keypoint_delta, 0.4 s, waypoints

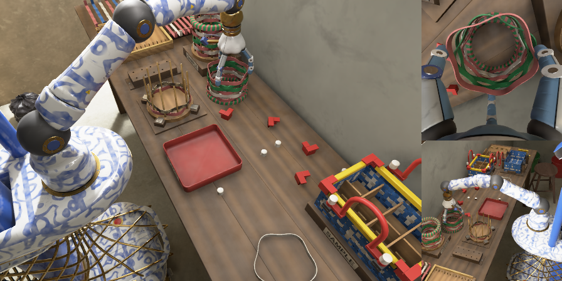R 65 653 862, 3 100 -1, 58 -1 82, 139, tips 0 -84 145, 72 41 145, -57 32 148. Base. Camera 757, -1 77 63, 100 1 0

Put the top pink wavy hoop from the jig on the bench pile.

R500489501497499495503500502t500497500i503502499m497503500 B500500500
